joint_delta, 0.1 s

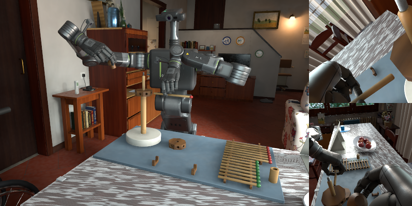R joints 99 44 -68 64 136 -94 -13, 489 -202 409, -51 40 -76, 53 84 8, 29, tips 15 25 125, 24 69 125, 6 69 125, -10 43 56, -22 42 51. L joints 87 29 -71 122 55 -103 75, 435 60 251, 1 5 -100, -99 10 0, 0, tips 18 -36 106, 19 -56 108, 7 -45 63, -10 -44 56, -21 -40 52. Torso joints 271. Base. Camera 1423 279 476, -93 -27 -24, -28 96 1

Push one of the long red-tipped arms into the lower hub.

R500500500500500500500485t500512497i499495499m500494498r500499500l500500500 L499496501495502498505501t500495498i501506496m500500500r500500500l500499500 B500500500
